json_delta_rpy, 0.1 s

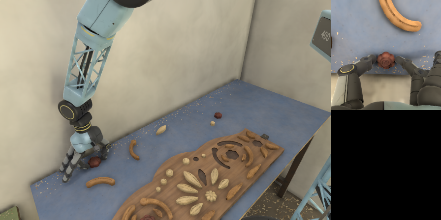R 840 -65 24, 1 0 -100, 63 78 0, 51, tips 0 -38 176, 30 124 157, 0 36 178, -30 121 160. Base. Camera 404 424 661, 19 -80 -56, -98 -21 -4

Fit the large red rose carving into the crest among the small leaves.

{"arm": {"grip": 0.22, "thumb": {"thumb_x": 0.0, "thumb_y": 1.6, "thumb_z": 0.0}, "middle": {"middle_x": 0.0, "middle_y": -2.0, "middle_z": 0.0}}}
